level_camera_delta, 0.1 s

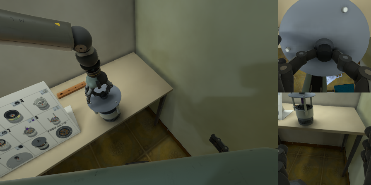R 261 548 86, -64 23 73, 73 -10 67, 126, tips 0 -75 145, 23 74 147, 0 74 147, -23 74 147. L -188 527 366, 0 100 -1, 92 0 39, 23, tips 0 21 144, 23 -78 145, 0 -19 146, -23 -78 145. Base. Camera 775, 0 82 57, 100 0 0

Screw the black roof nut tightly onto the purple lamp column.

R500500500 L500500499500511500486t500499500i500500500m500502499r500500500 B500500500
